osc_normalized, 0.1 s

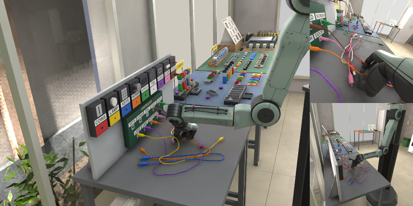R 374 -390 863, 14 -31 -94, -91 -42 0, 0, tips 23 46 129, 26 63 131, 8 54 76, -14 52 67. Base. Camera 825 768 1550, -26 -89 -36, -95 31 -8

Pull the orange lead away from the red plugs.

[0.051, 0.020, 0.043, -0.001, -0.001, -0.005, 1.00, 0.000, 0.000, 0.000, 0.000, 0.000, 0.000, 0.000, 0.000, 0.000, 0.000, 0.000, 0.000, 0.000, 0.000, 0.000]
